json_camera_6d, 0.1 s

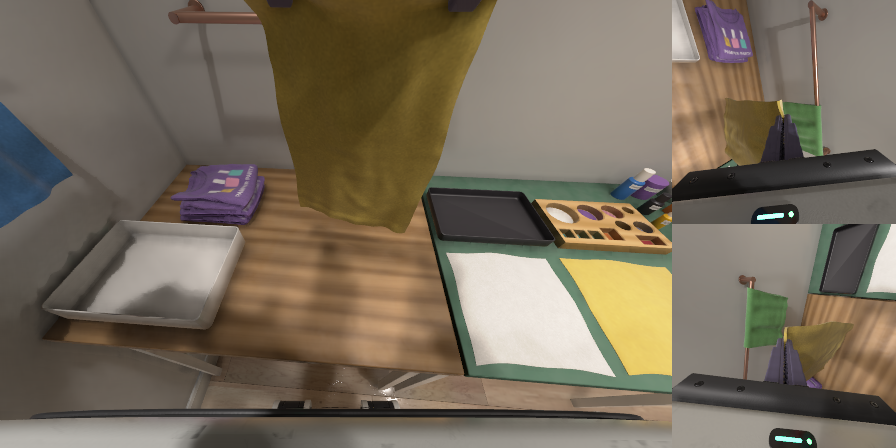R 115 -207 196, 4 -17 98, -3 98 18, 3. L -57 -232 218, 4 -17 98, 3 -98 -17, 3. Base. Head 0 50. Camera 1280, 0 -64 -77
{"right": {"position": [0.115, -0.207, 0.196], "rotation": [0.999, 0.036, -0.038, -0.029, 0.984, 0.176], "gripper": 0.003}, "left": {"position": [-0.057, -0.232, 0.218], "rotation": [-0.999, -0.037, 0.031, 0.031, -0.984, -0.174], "gripper": 0.003}, "base": [0.000, 0.000, 0.000], "head": [0.001, 0.872]}

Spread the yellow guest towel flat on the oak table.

{"right": {"position": [0.116, -0.207, 0.196], "rotation": [0.999, 0.039, -0.037, -0.031, 0.984, 0.176], "gripper": 0.001}, "left": {"position": [-0.056, -0.232, 0.218], "rotation": [-0.999, -0.039, 0.030, 0.033, -0.984, -0.173], "gripper": 0.002}, "base": [0.000, 0.000, 0.000], "head": [0.001, 0.871]}
